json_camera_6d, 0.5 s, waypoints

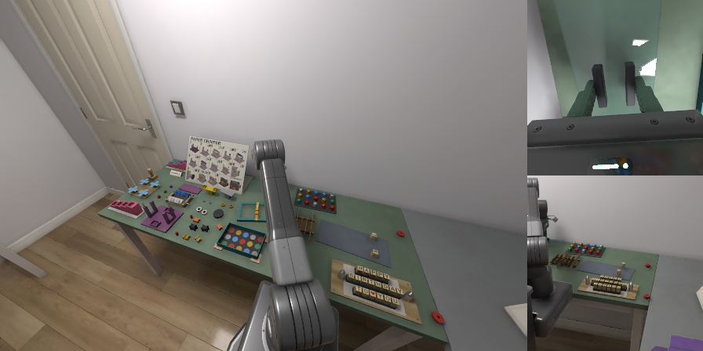R 33 57 1101, 0 80 60, -19 59 -78, 52. Base. Camera 751, 0 -80 -60
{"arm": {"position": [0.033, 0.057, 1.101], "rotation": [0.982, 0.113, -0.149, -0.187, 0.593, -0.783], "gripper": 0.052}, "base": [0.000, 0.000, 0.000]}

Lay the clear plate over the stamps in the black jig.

{"arm": {"position": [0.059, 0.028, 1.031], "rotation": [0.981, 0.118, -0.156, -0.195, 0.591, -0.782], "gripper": 0.042}, "base": [0.000, 0.000, 0.000]}
